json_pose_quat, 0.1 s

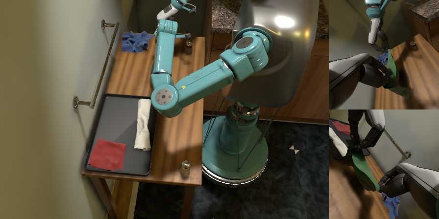R 464 -62 214, 0 0 -100, 84 54 0, 0, tips 13 46 122, 23 55 125, 4 51 123. L 424 84 235, 0 1 -100, -62 79 0, 0, tips 18 -45 123, 25 -56 126, 4 -51 123. Base. Camera 83 983 1107, 20 -56 -81, -94 -34 0
{"right": {"position": [0.464, -0.062, 0.214], "rotation": [0.001, 0.480, 0.877, -0.001], "gripper": 0.000, "thumb": [0.013, 0.046, 0.122], "index": [0.023, 0.055, 0.125], "middle": [0.004, 0.051, 0.123]}, "left": {"position": [0.424, 0.084, 0.235], "rotation": [0.001, -0.327, 0.945, 0.003], "gripper": 0.000, "thumb": [0.018, -0.045, 0.123], "index": [0.025, -0.056, 0.126], "middle": [0.004, -0.051, 0.123]}, "base": [0.000, 0.000, 0.000]}

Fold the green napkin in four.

{"right": {"position": [0.449, -0.062, 0.228], "rotation": [0.000, 0.480, 0.877, -0.002], "thumb": [0.018, 0.063, 0.114], "index": [0.020, 0.038, 0.118], "middle": [0.005, 0.047, 0.122]}, "left": {"position": [0.410, 0.085, 0.251], "rotation": [-0.003, -0.321, 0.947, 0.003], "gripper": 0.001, "thumb": [0.018, -0.065, 0.113], "index": [0.020, -0.039, 0.118], "middle": [0.005, -0.047, 0.121]}}
